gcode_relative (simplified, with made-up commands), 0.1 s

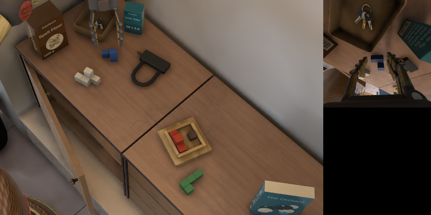R 598 414 51, -8 -37 -93, 98 -21 0, 65. Base. Camera 356 -519 1305, 22 44 -87, 93 -38 4

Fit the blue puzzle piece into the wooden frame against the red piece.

G91 G1 X-0.4 Y-1.5 Z-4.5 A0.0 B0.0 C0.0 S60.6
